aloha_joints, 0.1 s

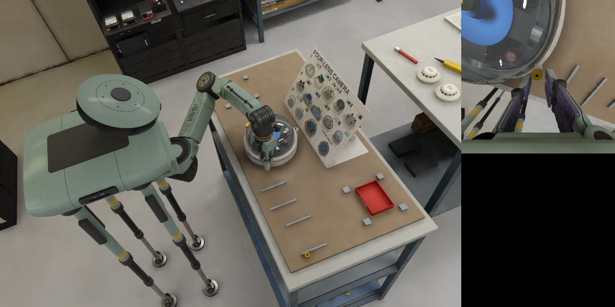R joints -53 106 63 124 -120 -103 78, 552 -78 97, -3 1 -100, 40 -91 -2, 26. Torso joints 597. Base. Camera 304 -905 1312, 9 60 -80, 94 -32 -14
[-0.930, 1.850, 1.097, 2.166, -2.103, -1.793, 1.362, 0.22, 0.597, 0.000, 0.000, 0.000]

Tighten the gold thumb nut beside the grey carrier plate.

[-0.938, 1.914, 1.103, 2.148, -2.138, -1.750, 1.198, 0.18, 0.598, 0.000, 0.000, 0.000]
